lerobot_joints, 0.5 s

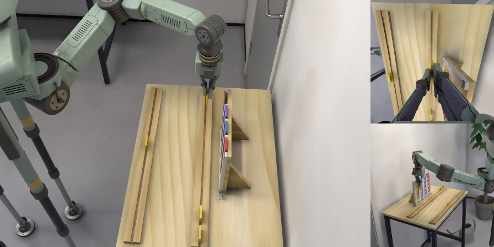R joints -39 113 82 93 67 95 -125, 726 -106 202, 0 0 -100, 92 -38 0, 5. Torso joints 617. Base. Camera 368 -939 1156, 20 59 -78, 95 -32 0
{"j1.pos": -38.6, "j2.pos": 112.6, "j3.pos": 82.4, "j4.pos": 93.5, "j5.pos": 66.9, "j6.pos": 95.4, "j7.pos": -125.3, "grip.pos": 4, "t1.pos": 617.3, "forward.pos": 0.0, "left.pos": 0.0, "turn_left.pos": 0.0}

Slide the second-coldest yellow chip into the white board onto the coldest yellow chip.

{"j1.pos": -25.8, "j2.pos": 117.3, "j3.pos": 81.8, "j4.pos": 75.4, "j5.pos": 64.9, "j6.pos": 103.5, "j7.pos": -121.9, "grip.pos": 0, "t1.pos": 618.2, "forward.pos": 0.2, "left.pos": 0.2, "turn_left.pos": 0.0}
